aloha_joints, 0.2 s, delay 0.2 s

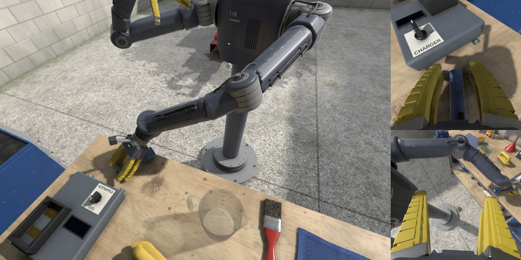R joints 70 47 -3 141 -98 118 -2, 322 -198 431, 22 74 -63, 89 -42 -18, 110. L joints 82 -6 -113 57 -154 47 69, 823 -163 24, 75 -25 -62, -32 -95 0, 59. Camera 907 301 636, -52 -40 -75, -56 83 -5
[1.435, -0.100, -1.976, 0.986, -2.683, 0.820, 1.201, 0.53, 1.216, 0.821, -0.046, 2.459, -1.705, 2.067, -0.029, 1.00]

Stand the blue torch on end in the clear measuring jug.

[1.435, -0.100, -1.976, 0.987, -2.689, 0.821, 1.202, 0.17, 1.216, 0.821, -0.046, 2.459, -1.705, 2.066, -0.029, 1.00]
